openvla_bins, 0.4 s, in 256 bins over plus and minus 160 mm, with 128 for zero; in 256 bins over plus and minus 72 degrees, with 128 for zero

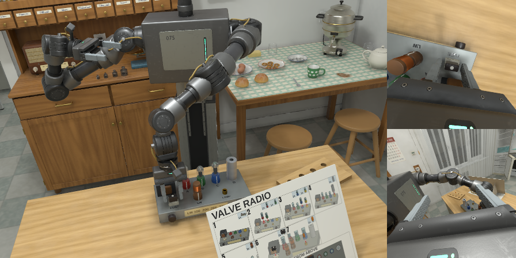R -297 -278 1223, 96 14 -23, -27 55 -79, 110. L -72 239 1204, 10 92 37, -98 16 -13, 46. Base. Camera 912, -7 -85 -53

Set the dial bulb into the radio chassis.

128 128 128 128 128 128 255 142 93 115 121 128 127 106 128 128 128
